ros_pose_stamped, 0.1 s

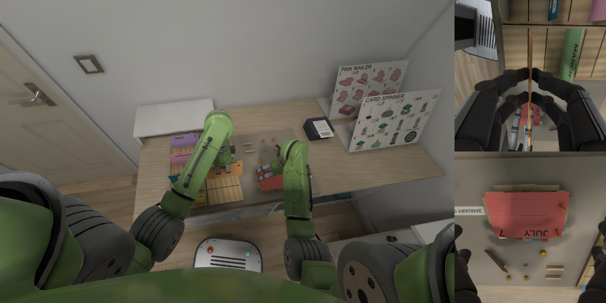R 457 -180 101, 13 1 -99, -26 96 -3, 126, tips 18 -91 135, 18 90 135, -18 91 136, -18 -90 136. L 408 58 215, -3 -2 -100, 97 25 -3, 0, tips 18 5 146, 18 -7 146, -18 -7 146, -18 6 145. Base. Camera 98 7 857, 51 5 -86, 10 -99 0
right_pose: {position: {x: 0.4570, y: -0.1799, z: 0.1013}, orientation: {x: -0.133, y: 0.989, z: -0.004, w: 0.066}}
right_gripper: {position: 0.1261}
right_thumb: {thumb_x: 0.0184, thumb_y: -0.0906, thumb_z: 0.1353}
right_index: {index_x: 0.0184, index_y: 0.0904, index_z: 0.1354}
right_middle: {middle_x: -0.0184, middle_y: 0.0909, middle_z: 0.1359}
right_ring: {ring_x: -0.0184, ring_y: -0.0904, ring_z: 0.1356}
left_pose: {position: {x: 0.4080, y: 0.0580, z: 0.2151}, orientation: {x: -0.612, y: -0.791, z: 0.016, w: 0.004}}
left_gripper: {position: 0.0000}
left_thumb: {thumb_x: 0.0184, thumb_y: 0.0053, thumb_z: 0.1461}
left_index: {index_x: 0.0184, index_y: -0.0066, index_z: 0.1463}
left_middle: {middle_x: -0.0184, middle_y: -0.0065, middle_z: 0.1455}
left_ring: {ring_x: -0.0184, ring_y: 0.0056, ring_z: 0.1452}
base: {forward: 0.0000, left: 0.0000, turn_left: 0.000}

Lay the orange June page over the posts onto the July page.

right_pose: {position: {x: 0.4516, y: -0.1744, z: 0.1172}, orientation: {x: -0.136, y: 0.981, z: -0.002, w: 0.136}}
right_thumb: {thumb_x: 0.0184, thumb_y: -0.0903, thumb_z: 0.1355}
right_index: {index_x: 0.0184, index_y: 0.0906, index_z: 0.1352}
right_middle: {middle_x: -0.0184, middle_y: 0.0909, middle_z: 0.1360}
right_ring: {ring_x: -0.0184, ring_y: -0.0905, ring_z: 0.1353}
left_pose: {position: {x: 0.4416, y: 0.0404, z: 0.2330}, orientation: {x: -0.616, y: -0.782, z: 0.089, w: 0.037}}
left_gripper: {position: 0.0004}
left_thumb: {thumb_x: 0.0184, thumb_y: -0.0174, thumb_z: 0.1322}
left_index: {index_x: 0.0184, index_y: 0.0267, index_z: 0.1245}
left_middle: {middle_x: -0.0184, middle_y: 0.0229, middle_z: 0.1272}
left_ring: {ring_x: -0.0184, ring_y: -0.0233, ring_z: 0.1263}
base: {forward: 0.0001, left: 0.0002, turn_left: 0.000}
